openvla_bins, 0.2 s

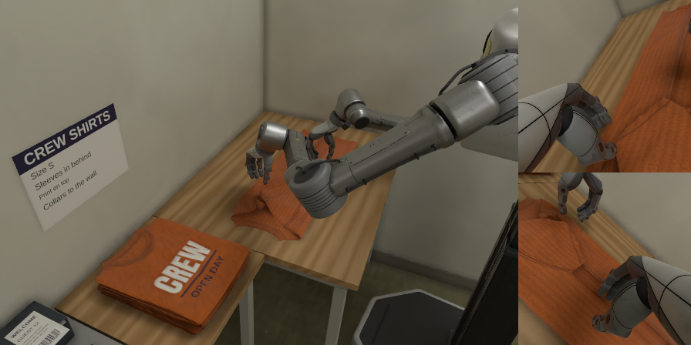R 230 -57 1423, 15 85 51, -93 -5 35, 32, tips 15 26 134, 25 75 135, 6 75 135, -12 75 131. L 11 15 1338, 5 86 50, 46 43 -78, 32, tips 15 -26 134, 25 -75 135, 6 -75 136, -11 -75 132. Base. Camera 854, 0 -83 -56

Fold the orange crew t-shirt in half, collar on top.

115 148 100 130 121 129 80 128 128 128 128 128 128 128 128 128 128 128 128 118 136 117 130 132 133 79 128 128 128 128 128 128 128 128 128 128 128 128 128 128 128
